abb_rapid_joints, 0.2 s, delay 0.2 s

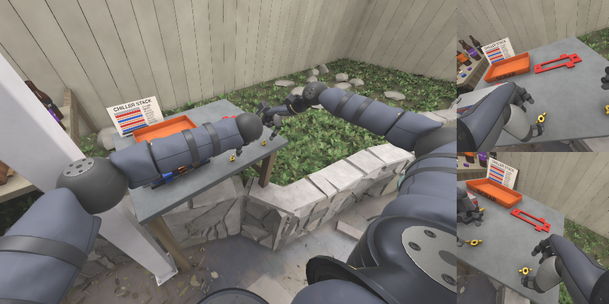R joints 79 78 -78 91 104 -54 1, 550 -407 59, -6 28 -96, 98 21 0, 31, tips 15 15 125, 15 78 126, 7 43 71, -9 41 63, -21 39 57. L joints 87 -20 -88 69 45 -92 118, 523 -239 58, 13 -27 -96, -91 -41 -1, 31, tips 15 -15 124, 15 -78 126, 7 -44 68, -10 -42 61, -22 -40 56. Torso joints 550. Base. Camera 125 -37 467, 66 -32 -69, -43 -90 0
T_ROB_R: MoveAbsJ [78.9,78.2,-78.3,90.8,104.2,-53.9,0.9], vmax, fine, tool0;
T_ROB_R: g_MoveTo 30.8;
T_ROB_R: Set_thumb [15.1,14.7,124.9];
T_ROB_R: Set_index [14.7,77.6,125.7];
T_ROB_R: Set_middle [6.7,43.5,71.0];
T_ROB_R: Set_ring [-9.5,40.9,62.9];
T_ROB_R: Set_little [-21.0,39.5,57.3];
T_ROB_L: MoveAbsJ [86.6,-20.1,-88.5,69.2,45.4,-92.5,117.8], vmax, fine, tool0;
T_ROB_L: g_MoveTo 30.7;
T_ROB_L: Set_thumb [15.0,-15.4,124.3];
T_ROB_L: Set_index [14.8,-78.2,125.7];
T_ROB_L: Set_middle [6.5,-44.2,68.5];
T_ROB_L: Set_ring [-9.7,-41.8,61.0];
T_ROB_L: Set_little [-22.0,-40.1,55.7];
Set_torso [550.3];
Set_base [0.0,0.0,0.0];

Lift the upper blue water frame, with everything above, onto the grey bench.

T_ROB_R: MoveAbsJ [87.4,75.5,-75.6,92.6,101.4,-63.7,9.3], vmax, fine, tool0;
T_ROB_R: g_MoveTo 46.9;
T_ROB_R: Set_thumb [15.0,4.5,124.7];
T_ROB_R: Set_index [14.9,89.2,125.0];
T_ROB_R: Set_middle [6.7,43.5,74.0];
T_ROB_R: Set_ring [-9.7,40.9,66.2];
T_ROB_R: Set_little [-20.5,39.4,58.5];
T_ROB_L: MoveAbsJ [94.1,-7.1,-86.7,84.2,53.0,-93.0,115.7], vmax, fine, tool0;
T_ROB_L: g_MoveTo 46.8;
T_ROB_L: Set_thumb [14.8,-5.3,124.1];
T_ROB_L: Set_index [15.1,-89.4,125.6];
T_ROB_L: Set_middle [6.6,-43.7,74.7];
T_ROB_L: Set_ring [-9.7,-41.7,63.6];
T_ROB_L: Set_little [-22.0,-40.0,58.1];
Set_base [-0.1,0.0,0.0];
